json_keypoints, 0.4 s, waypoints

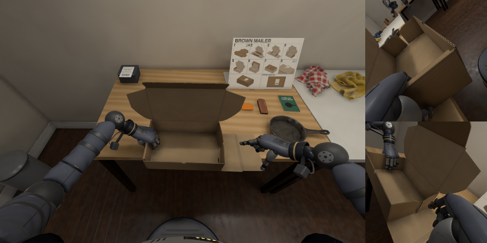R 392 -269 914, 3 30 -95, 80 56 20, 69, tips 15 -11 124, 15 104 124, 6 43 74, -10 40 66, -21 39 59. L 489 153 797, 2 -4 -100, 5 100 -4, 4, tips 15 -38 123, 19 -56 124, 4 -57 123, -12 -57 120, -28 -57 109. Base. Head 0 52. Camera 123 -1 1464, 62 0 -79, 0 -100 0
{"right": {"points": [388.0, -304.8, 1028.8, 355.8, -293.6, 905.3, 427.7, -243.6, 923.5], "thumb": [15.4, -10.7, 123.5], "index": [14.8, 104.2, 124.2], "middle": [5.8, 43.3, 73.8], "ring": [-9.7, 40.2, 66.0], "little": [-21.5, 39.0, 59.4]}, "left": {"points": [486.8, 158.3, 916.8, 489.3, 165.0, 796.4, 488.1, 141.5, 797.4], "thumb": [14.7, -37.8, 122.8], "index": [19.4, -56.0, 124.1], "middle": [4.0, -56.7, 123.3], "ring": [-12.2, -57.2, 120.3], "little": [-28.3, -56.7, 108.9]}, "base": [0.0, 0.0, 0.000], "head": [0.001, 0.906]}

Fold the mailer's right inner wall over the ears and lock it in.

{"right": {"points": [340.4, -416.0, 981.5, 307.4, -357.8, 872.2, 392.9, -340.2, 892.5], "thumb": [15.7, -11.6, 123.6], "index": [14.6, 105.7, 123.2], "middle": [5.8, 43.3, 73.9], "ring": [-9.8, 40.2, 66.1], "little": [-21.3, 39.1, 59.5]}, "left": {"points": [486.8, 159.5, 906.5, 487.2, 163.8, 786.1, 486.3, 143.6, 787.1], "thumb": [20.0, -69.1, 106.9], "index": [19.6, -39.9, 117.0], "middle": [4.4, -51.0, 120.5], "ring": [-12.0, -55.7, 119.7], "little": [-27.2, -55.4, 108.5]}, "head": [-0.002, 0.906]}
